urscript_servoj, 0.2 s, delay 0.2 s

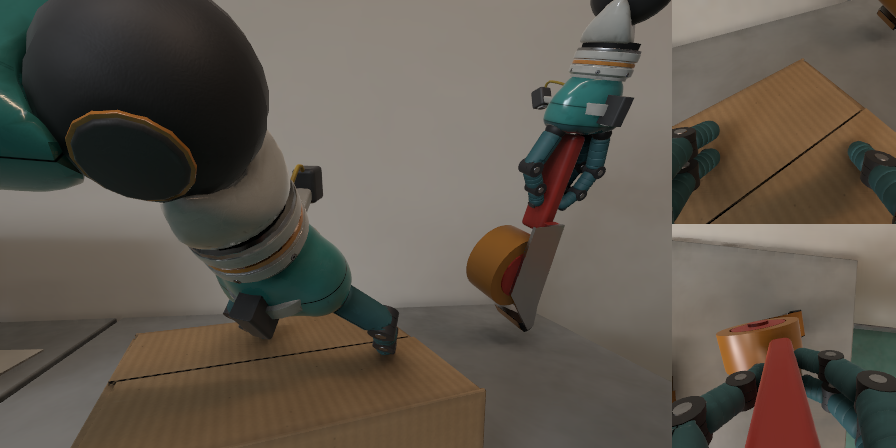R joints 76 119 -56 111 -80 67 -59, 443 -508 243, 37 -11 -92, -22 -97 2, 16, tips 0 -17 145, 12 14 147, -12 17 146. L joints 98 27 -80 114 -146 68 -20, 445 -167 124, 54 -52 -66, -73 -67 -7, 98, tips 0 58 146, 12 -57 147, -12 -57 147. Torso joints 442. Base. Camera 185 -43 246, 88 -47 -9, -47 -88 0
servoj([1.3234, 2.0736, -0.9852, 1.9311, -1.4014, 1.1663, -1.0239]) # right
rq_move(223) # right
set_thumb([0.000, -0.017, 0.145]) # right
set_index([0.012, 0.014, 0.147]) # right
set_middle([-0.012, 0.017, 0.146]) # right
servoj([1.7137, 0.4672, -1.3958, 1.9882, -2.5552, 1.1871, -0.3482]) # left
rq_move(57) # left
set_thumb([0.000, 0.058, 0.146]) # left
set_index([0.012, -0.057, 0.147]) # left
set_middle([-0.012, -0.057, 0.147]) # left
set_torso([0.442])
set_base([0.000, 0.000, 0.0000])

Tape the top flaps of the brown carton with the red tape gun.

servoj([1.4734, 1.7927, -0.7872, 1.6490, -1.3051, 1.6761, -1.0126]) # right
rq_move(253) # right
set_thumb([0.000, 0.015, 0.127]) # right
set_index([0.012, -0.009, 0.135]) # right
set_middle([-0.012, -0.010, 0.135]) # right
servoj([1.7117, 0.4602, -1.4052, 1.9777, -2.5531, 1.1911, -0.3503]) # left
rq_move(50) # left
set_thumb([0.000, 0.061, 0.146]) # left
set_middle([-0.012, -0.058, 0.147]) # left
set_base([0.000, 0.000, 0.0002])
